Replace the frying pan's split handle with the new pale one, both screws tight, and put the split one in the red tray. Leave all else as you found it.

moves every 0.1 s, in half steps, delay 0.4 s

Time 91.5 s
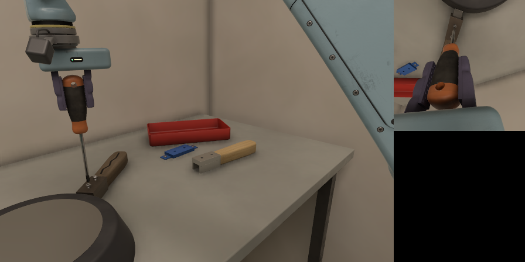C518 R440528360500600500407500464031e512470321

R499498518499610501500e486508500
R502500518500610500500e490506499
R506500517500610500500
R506500514500604500500
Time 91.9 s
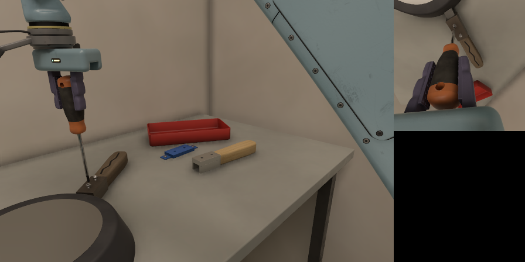C518 R437528363500600500411500545031e507472319

R507500510501574501500
R506502505501536501500
R503508500500512500500
R500514500500498500500
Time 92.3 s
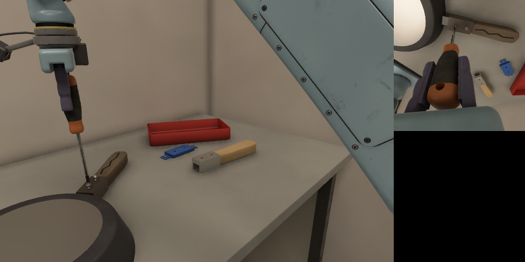C518 R438528367501600500471500596031e504474318

R494510495500456500500
R493504487499412499500
R492504485499392499500
R495504482499388499500
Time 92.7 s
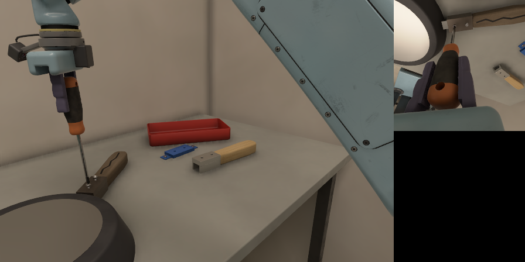C518 R439530368500600500497500600031e503474317

R501504482499384499500
R504504481500384497500
R508504483500386497500
R511504486500388497500
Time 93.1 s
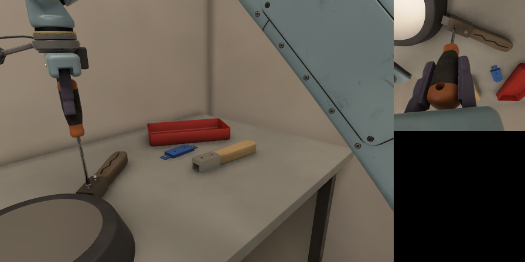C518 R437530366500600500439500579031e505473318

R514504488500392497500
R515504492501392499500
R517504494501390499500e526494516
R518504498501390499500
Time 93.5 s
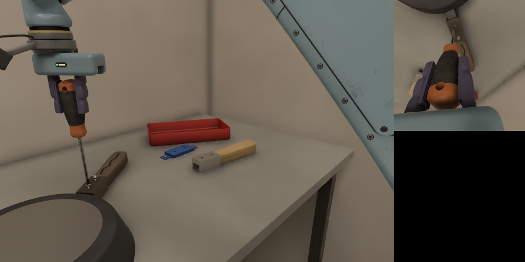C518 R438530362500600500400500506031e508471320

R517504502501394499500
R517504505501394499500
R516504509501396499500
R514504511500394500500
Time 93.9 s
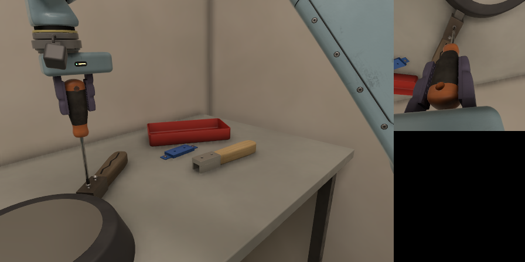C518 R442530360500600500426500432031e513470322

R512504514500396500500
R510504515501396499500
R506504517501398499500
R503504517500400500500
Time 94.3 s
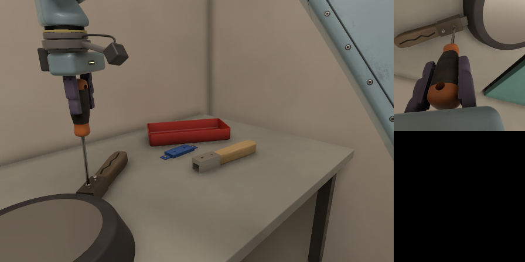C518 R445530361500600500495500400031e518469325

R501504517500400500500
R498504517500398500500e505516532
R496504513500422500500e504514528
R497504509500462500500
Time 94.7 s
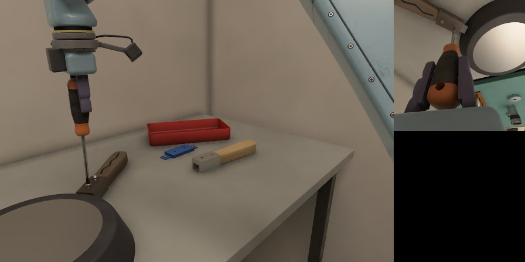C518 R447530364500600500566500425031e521470329

hold
hold
hold
R501476501
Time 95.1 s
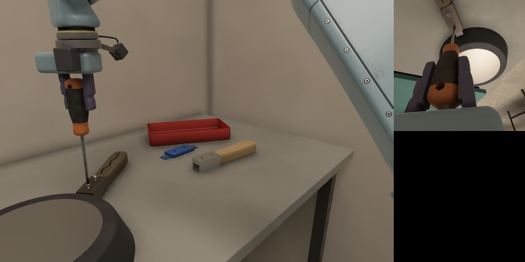C518 R447530367500600500597500477031e522472335

R507454507506500503500
R530458523517494511500
R554482542530490517500
R568500550537486521500
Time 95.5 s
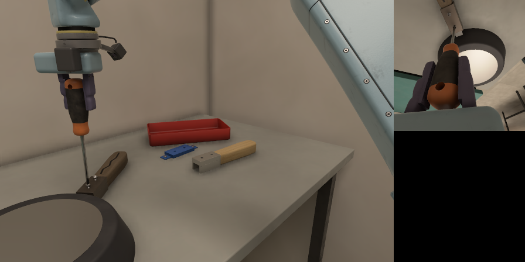C518 R447529367500600500598500479031e522472335

R571506553540484521500
R574508556542484520500
R575508557543484518500
R575506554542484517500
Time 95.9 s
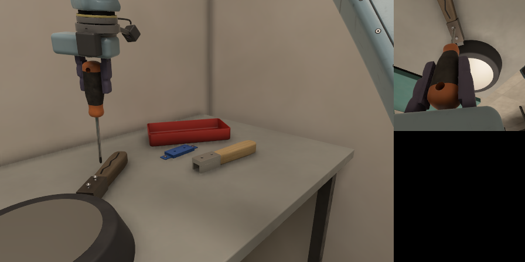C518 R455523373491598516598512485031e530466330

R581506557541484514500
R583506561541484511500
R571506553536486509500
R556504539526488505500
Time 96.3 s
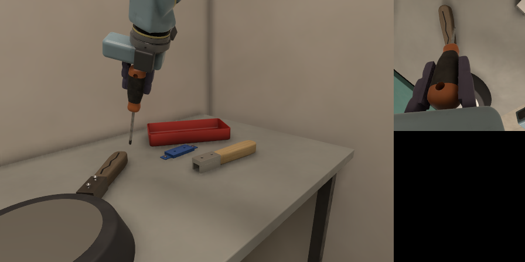C518 R471525385474586543596528503031e546457318

R548504534520490502500
R549502535520492502500
R561504541521490501500
R581508551525484499500e505502513
